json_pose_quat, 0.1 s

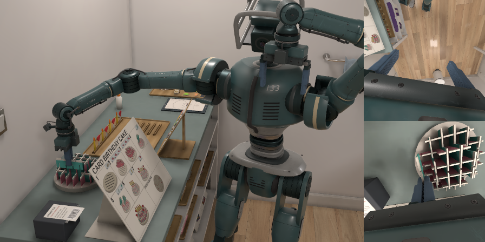R 433 -615 122, 0 0 -100, -94 -35 0, 2. L 314 161 540, 0 0 -100, 0 100 0, 110. Base. Camera 1517 575 1001, -77 -48 -42, -53 85 -1
{"right": {"position": [0.433, -0.615, 0.122], "rotation": [0.002, -0.820, 0.572, 0.001], "gripper": 0.002}, "left": {"position": [0.314, 0.161, 0.540], "rotation": [0.000, -0.001, 1.000, -0.001], "gripper": 0.110}, "base": [0.000, 0.000, 0.000]}

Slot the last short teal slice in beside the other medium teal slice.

{"right": {"position": [0.433, -0.615, 0.115], "rotation": [0.002, -0.820, 0.572, 0.000], "gripper": 0.000}}
